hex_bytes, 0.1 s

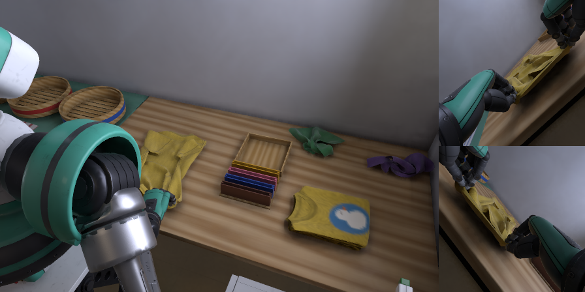R -204 799 668, 17 82 54, -7 -54 84, 0, tips 15 40 125, 23 52 126, 4 51 126, -12 47 122, -28 49 110. L -378 794 722, 19 83 53, -52 54 -66, 0, tips 15 -50 121, 20 -57 127, 3 -52 124, -12 -48 122, -28 -50 109. Base. Camera 1680, -2 65 76, 100 3 0

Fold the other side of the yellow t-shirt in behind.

80E7F3811800800800FEE800800800800800800800800800800800800800800800809812809800800800FFF800800800800800800800800800800800800800800800800800800
